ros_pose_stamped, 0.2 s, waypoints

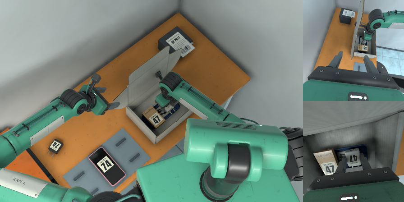R 550 -120 33, 1 0 -100, 37 -93 1, 41. L 552 125 275, 24 -63 -74, -93 -37 1, 69. Base. Camera -76 240 1629, 38 -17 -91, -34 -94 4
right_pose: {position: {x: 0.5501, y: -0.1196, z: 0.0335}, orientation: {x: 0.982, y: 0.190, z: 0.003, w: 0.003}}
right_gripper: {position: 0.0413}
left_pose: {position: {x: 0.5515, y: 0.1245, z: 0.2754}, orientation: {x: 0.773, y: -0.521, z: 0.297, w: 0.207}}
left_gripper: {position: 0.0690}
base: {forward: 0.0000, left: 0.0000, turn_left: 0.000}

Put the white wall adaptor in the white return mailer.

right_pose: {position: {x: 0.5500, y: -0.1196, z: 0.0337}, orientation: {x: 0.982, y: 0.189, z: 0.003, w: 0.002}}
right_gripper: {position: 0.0563}
left_pose: {position: {x: 0.5516, y: 0.1245, z: 0.2754}, orientation: {x: 0.773, y: -0.521, z: 0.297, w: 0.207}}
base: {forward: 0.0000, left: -0.0002, turn_left: 0.000}
